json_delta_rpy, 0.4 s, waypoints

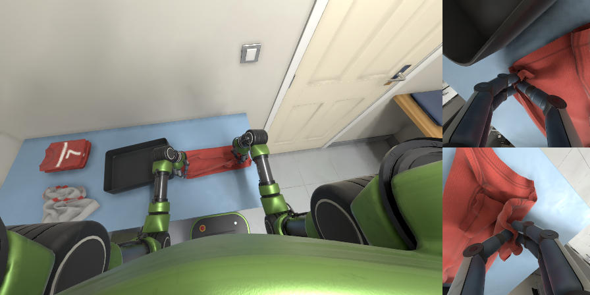R 432 -156 895, -20 0 -98, -75 -64 15, 0, tips 0 -12 144, 12 1 145, -12 1 146. L 410 152 846, -31 0 -95, 78 -57 -25, 0, tips 0 10 145, 12 -3 147, -12 -4 146. Base. Head -8 62. Camera 97 -9 1703, 46 -7 -88, -14 -99 0

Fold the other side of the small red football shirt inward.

{"right": {"position": {"x": -48.4, "y": 0.5, "z": 0.5}, "rotation": {"roll": 0.2, "pitch": -8.4, "yaw": 0.0}, "thumb": {"thumb_x": 0.0, "thumb_y": 25.9, "thumb_z": -14.8}, "index": {"index_x": 0.0, "index_y": -19.0, "index_z": -11.7}, "middle": {"middle_x": 0.0, "middle_y": -23.3, "middle_z": -14.3}}, "left": {"position": {"x": -0.1, "y": 0.1, "z": -0.2}, "thumb": {"thumb_x": 0.0, "thumb_y": -29.1, "thumb_z": -18.0}, "index": {"index_x": 0.0, "index_y": 25.2, "index_z": -15.1}, "middle": {"middle_x": 0.0, "middle_y": 22.5, "middle_z": -12.8}}, "base": {"forward": 0.1, "left": -0.2, "turn_left": 0.0}}
